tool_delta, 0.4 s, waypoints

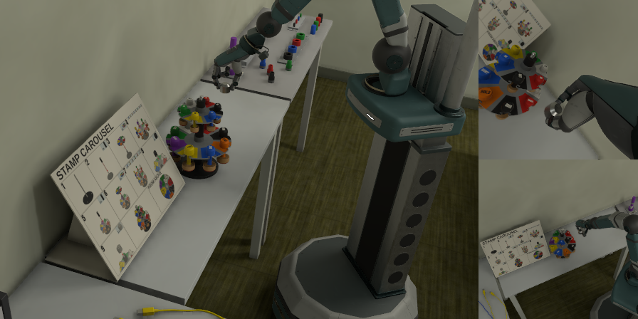R 29 837 1661, 0 100 1, -100 0 4, 15, tips 15 26 124, 15 67 125, 7 45 63. Base. Camera 1071, 5 55 83, 100 -9 0

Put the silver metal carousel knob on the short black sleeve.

R582545462500500484486t500510498i501491498m500500500 B500500500
